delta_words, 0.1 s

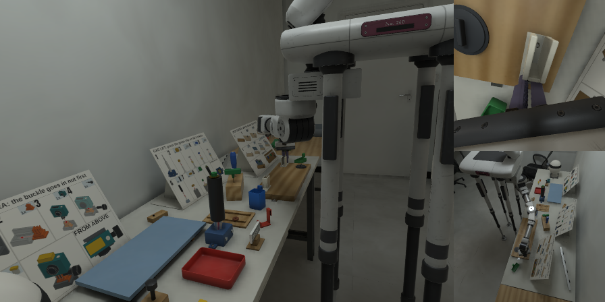R 319 474 1655, 1 100 0, -100 1 -3, 7. Base. Camera 517, -2 23 97, 100 7 0

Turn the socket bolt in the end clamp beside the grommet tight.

R right 0 cw 7 open 15
